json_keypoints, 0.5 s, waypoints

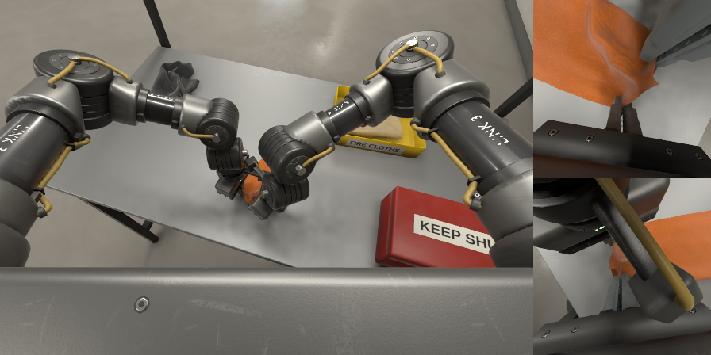R 381 14 59, 27 23 -94, 79 -60 7, 3. L 434 81 18, 5 -5 -100, -89 46 -7, 5. Base. Head 0 61. Camera 116 0 672, 48 0 -87, 0 -100 0
{"right": {"points": [349.6, -14.6, 171.5, 372.4, 20.3, 58.4, 390.5, 6.7, 60.1]}, "left": {"points": [427.7, 86.5, 137.5, 422.9, 86.5, 16.9, 444.7, 75.3, 18.6]}, "base": [0.0, 0.0, 0.000], "head": [0.001, 1.065]}

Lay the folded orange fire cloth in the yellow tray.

{"right": {"points": [355.6, -9.4, 176.7, 374.4, 17.9, 60.9, 390.4, 5.5, 62.4]}, "left": {"points": [432.1, 89.5, 152.1, 425.5, 87.8, 31.6, 447.5, 74.4, 33.4]}, "base": [0.1, 0.0, 0.000]}
